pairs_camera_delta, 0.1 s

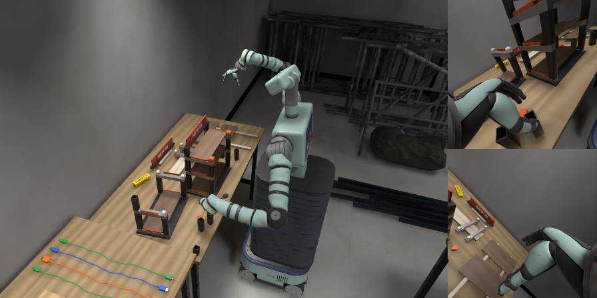R 42 -400 2029, -1 81 58, -94 -20 27, 81, tips 13 -10 103, 18 89 104, 3 90 105. L -71 298 1673, 26 54 80, 77 38 -51, 43, tips 13 -11 104, 17 -67 105, 3 -68 105. Base. Camera 1336, 1 -81 -59

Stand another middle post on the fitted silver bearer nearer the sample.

R: position x=+0 y=+0 z=+0 | L: position x=+0 y=+3 z=+2 grip=-2 thumb thumb_x=+0 thumb_y=-2 thumb_z=+0 index index_x=+0 index_y=+2 index_z=+0 middle middle_x=+0 middle_y=+2 middle_z=+0 | base forward=+0 left=+0 turn_left=+0.0
